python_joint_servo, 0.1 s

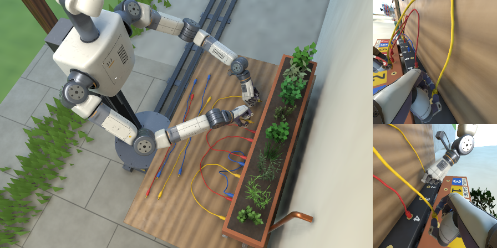R joints 50 6 -55 63 46 -36 -67, 714 70 132, 74 1 -67, -1 100 0, 3, tips 17 34 106, 18 58 108, 7 45 63, -10 42 56, -22 42 51. L joints 39 32 -46 62 78 -36 -111, 707 250 30, 74 15 -65, -1 98 21, 4, tips 18 -33 106, 18 -58 108, 6 -46 62, -10 -43 56, -22 -42 51. Torso joints 780. Base. Camera 799 -553 1422, -26 35 -90, 91 40 -10
right.servo_j([0.869, 0.105, -0.955, 1.106, 0.805, -0.623, -1.169])
right.gripper.move(0.003)
right.move_thumb(0.017, 0.034, 0.106)
right.move_index(0.018, 0.058, 0.108)
right.move_middle(0.007, 0.045, 0.063)
right.move_ring(-0.010, 0.042, 0.056)
right.move_little(-0.022, 0.042, 0.051)
left.servo_j([0.686, 0.564, -0.794, 1.076, 1.359, -0.623, -1.944])
left.gripper.move(0.004)
left.move_thumb(0.018, -0.033, 0.106)
left.move_index(0.018, -0.058, 0.108)
left.move_middle(0.006, -0.046, 0.062)
left.move_ring(-0.010, -0.043, 0.056)
left.move_little(-0.022, -0.042, 0.051)
torso.move(0.780)
base.move(0.000, 0.000, 0.000)

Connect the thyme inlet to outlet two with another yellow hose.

right.servo_j([0.929, 0.071, -0.963, 0.983, 0.958, -0.625, -1.296])
right.gripper.move(0.000)
right.move_thumb(0.018, 0.044, 0.101)
right.move_index(0.020, 0.048, 0.102)
right.move_middle(0.007, 0.044, 0.063)
left.servo_j([0.739, 0.516, -0.791, 0.972, 1.397, -0.665, -2.005])
left.gripper.move(0.000)
left.move_thumb(0.018, -0.037, 0.104)
left.move_index(0.019, -0.053, 0.105)
left.move_ring(-0.010, -0.042, 0.056)
left.move_little(-0.021, -0.041, 0.052)
